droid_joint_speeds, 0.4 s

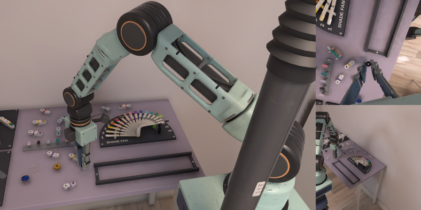R joints -48 56 -6 90 8 34 98, 420 377 832, 0 0 -100, -87 -50 0, 16. Torso joints 437. Base. Camera -345 382 1626, 77 -25 -58, -25 -96 9

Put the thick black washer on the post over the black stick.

[0.28, -0.31, 0.08, 0.16, -0.15, 0.15, -0.32, 0.92, -0.001, 0.000, 0.000, 0.000]
